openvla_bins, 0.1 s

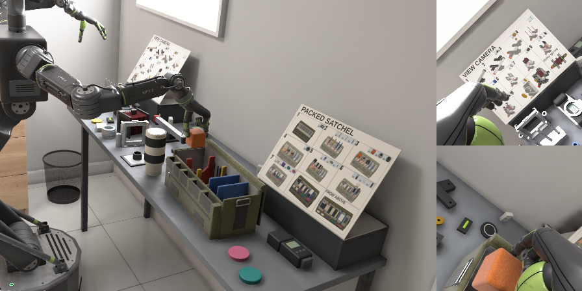R -80 -44 1660, -9 94 33, 88 -8 46, 33, tips 14 15 124, 15 81 125, 6 45 63, -10 43 56, -22 42 51. L -618 -523 2235, 3 89 45, -93 20 -32, 96, tips 15 12 123, 21 -106 124, 4 -106 125, -13 -107 122, -28 -104 102. Base. Camera 814, 12 -92 -38

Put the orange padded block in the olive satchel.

128 133 129 128 128 128 46 128 128 128 128 128 128 128 128 128 128 128 128 128 128 128 128 128 128 128 128 128 255 128 128 128 128 128 128 128 128 128 128 128 128 128 128 128 128 128 128
